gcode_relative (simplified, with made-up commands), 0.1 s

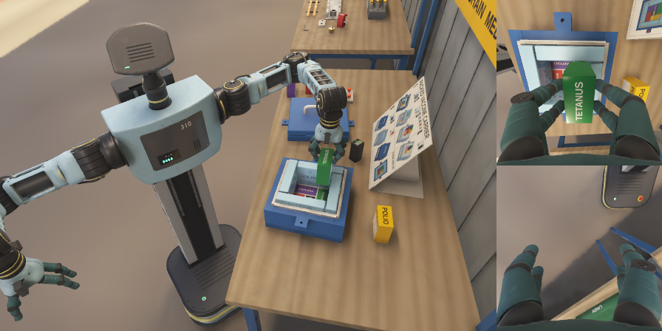R 306 -466 263, 0 0 -100, 0 100 0, 112, tips 19 -66 131, 19 66 131, -19 66 131, -19 -66 131. L 331 411 235, 0 0 -100, 77 64 0, 38, tips 19 27 131, 19 -28 131, -19 -27 131, -19 27 131. Base. Camera 900 -170 991, -64 32 -70, 53 84 -10

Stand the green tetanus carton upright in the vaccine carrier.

T2 G91 G1 X0.6 Y-0.6 Z-2.8 A0.0 B0.0 C0.0 S23.4
